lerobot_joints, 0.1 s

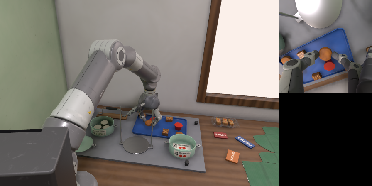R joints 24 55 -9 70 -8 63 -96, 677 -336 80, 3 -1 -100, 70 71 1, 36, tips 0 -31 176, 30 122 159, 0 29 178, -30 121 161. Torso joints 736. Base. Camera -344 -183 777, 89 -9 -45, -9 -100 1
{"j1.pos": 24.1, "j2.pos": 55.1, "j3.pos": -8.6, "j4.pos": 69.9, "j5.pos": -7.8, "j6.pos": 62.5, "j7.pos": -96.4, "grip.pos": 24, "thumb_x.pos": 0.0, "thumb_y.pos": -31.1, "thumb_z.pos": 175.9, "index_x.pos": 30.3, "index_y.pos": 122.5, "index_z.pos": 159.1, "middle_x.pos": 0.0, "middle_y.pos": 28.5, "middle_z.pos": 177.8, "ring_x.pos": -30.3, "ring_y.pos": 120.6, "ring_z.pos": 160.6, "t1.pos": 736.4, "forward.pos": 0.0, "left.pos": 0.0, "turn_left.pos": 0.0}

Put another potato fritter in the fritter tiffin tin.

{"j1.pos": 19.9, "j2.pos": 53.1, "j3.pos": -7.7, "j4.pos": 71.5, "j5.pos": -8.3, "j6.pos": 60.3, "j7.pos": -94.5, "grip.pos": 22, "thumb_x.pos": 0.0, "thumb_y.pos": -29.5, "thumb_z.pos": 175.0, "index_x.pos": 30.3, "index_y.pos": 122.4, "index_z.pos": 159.3, "middle_x.pos": 0.0, "middle_y.pos": 26.8, "middle_z.pos": 177.4, "ring_x.pos": -30.3, "ring_y.pos": 120.8, "ring_z.pos": 160.4, "t1.pos": 736.3, "forward.pos": 0.0, "left.pos": 0.0, "turn_left.pos": 0.0}
